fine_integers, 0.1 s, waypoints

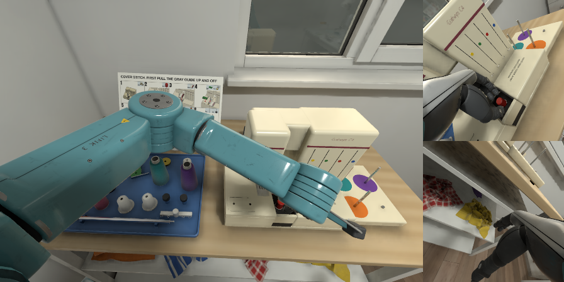R 341 -361 678, 0 0 -100, 100 0 0, 96, tips 15 -12 123, 21 106 124, 4 106 125. L 454 -60 908, 0 2 -100, -100 2 0, 26, tips 16 -30 123, 24 -72 125, 6 -70 125. Base. Head 22 42. Camera 158 31 1336, 69 28 -67, 38 -93 0
34107,-36088,67812,22200,22219,-4,9600,1503,-1202,12307,2122,10564,12425,404,10633,12532,45361,-5974,90756,-21923,22351,225,2639,1554,-2961,12336,2367,-7164,12515,646,-7037,12483,0,0,0,3856,7301

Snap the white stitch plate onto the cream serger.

34077,-36059,67816,22200,22220,-10,9600,1500,-1198,12309,2123,10560,12426,403,10630,12534,44476,-6279,91523,-21914,22357,271,1136,1609,-3318,12252,2326,-6669,12401,627,-6671,12388,-79,27,5,3791,7322
